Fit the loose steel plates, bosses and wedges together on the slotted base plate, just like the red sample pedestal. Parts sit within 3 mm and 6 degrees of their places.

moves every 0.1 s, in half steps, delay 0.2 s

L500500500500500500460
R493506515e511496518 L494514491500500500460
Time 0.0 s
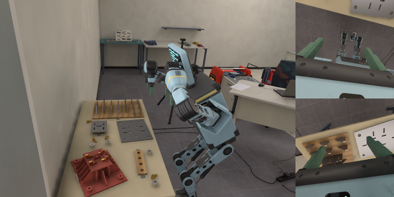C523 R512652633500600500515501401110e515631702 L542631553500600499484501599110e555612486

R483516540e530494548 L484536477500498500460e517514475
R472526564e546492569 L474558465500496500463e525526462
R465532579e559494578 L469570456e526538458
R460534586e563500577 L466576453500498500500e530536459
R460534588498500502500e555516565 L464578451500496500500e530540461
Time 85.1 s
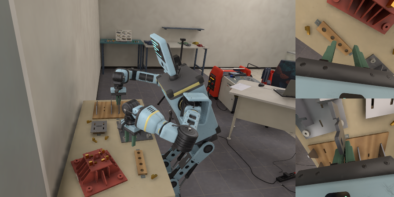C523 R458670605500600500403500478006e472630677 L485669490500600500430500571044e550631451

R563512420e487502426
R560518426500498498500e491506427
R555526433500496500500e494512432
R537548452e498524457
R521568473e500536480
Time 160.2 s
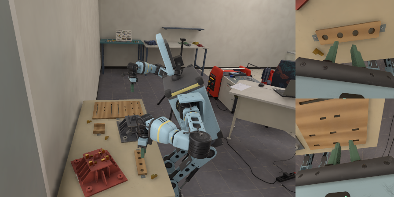C523 R475669678500600500475500597022e532629728 L505689490500600500514500599034e566632443

L530512436498438500500
L528512438498440500500
L528512438500442500500e553498512
L523510449500450500500
L517508462500462500500
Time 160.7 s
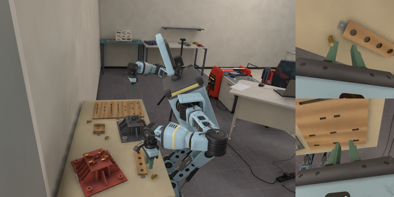C523 R475669678500600500475500597022e532629728 L512692473500600500456500590034e584630445

L510504479500480500500
hold
L500500500
hold
L500502500
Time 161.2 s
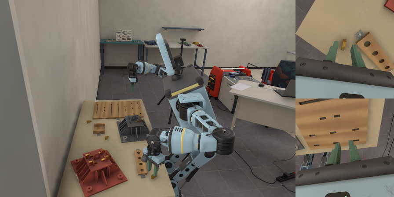C523 R475669678500600500475500597022e532629728 L516694464500600500432500573034e591630447

L500516500
L500530498
L500536498
L500534500
L500528500
L500522500
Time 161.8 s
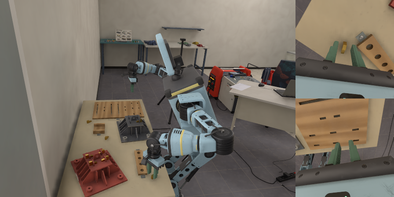C523 R475669678500600500475500597022e532629728 L516700464500600500432500574034e590629446

L500512500
L500504500
hold
L500500500500500500466
hold
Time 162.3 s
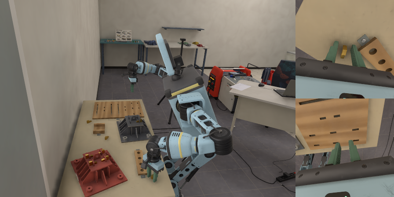C523 R475669678500600500475500597022e532629728 L516704464500600500432500574034e589629446

hold
hold
hold
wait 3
L497474504
L494448511500502500500e506506501
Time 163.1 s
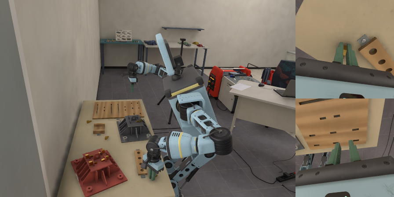C523 R475669678500600500475500597022e532629728 L516704464500600500432500574009e589629446

L490454523500516500500
L485470538500534500500
L475480557500550500500
L469484570500560500500
L468486575500564498500
